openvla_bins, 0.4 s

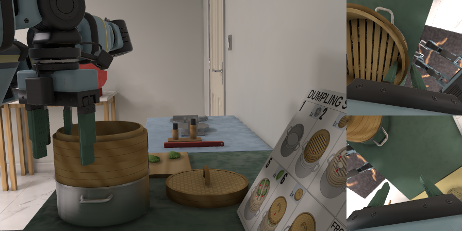R -162 55 571, 2 99 16, 89 5 -45, 81. L -248 49 836, 2 99 15, -100 3 -5, 34. Base. Camera 335, -2 -99 -15

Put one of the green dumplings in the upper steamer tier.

128 128 128 128 128 128 188 128 119 127 128 128 128 79 128 128 128
